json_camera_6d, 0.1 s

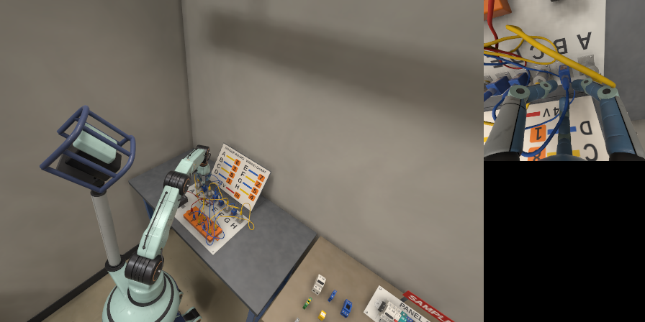R -259 134 1513, -8 77 63, -12 -64 76, 27, tips 0 -21 146, 19 11 147, -19 11 147. Base. Camera 1191, 7 -77 -64
{"arm": {"position": [-0.259, 0.134, 1.513], "rotation": [-0.990, 0.013, -0.140, -0.116, -0.638, 0.761], "gripper": 0.027, "thumb": [0.000, -0.021, 0.146], "index": [0.019, 0.011, 0.147], "middle": [-0.019, 0.011, 0.147]}, "base": [0.000, 0.000, 0.000]}

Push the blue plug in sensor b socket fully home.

{"arm": {"position": [-0.261, 0.145, 1.522], "rotation": [-0.990, 0.013, -0.140, -0.116, -0.639, 0.760], "gripper": 0.027, "thumb": [0.000, -0.022, 0.147], "index": [0.019, 0.011, 0.147], "middle": [-0.019, 0.011, 0.147]}, "base": [0.000, 0.000, 0.000]}
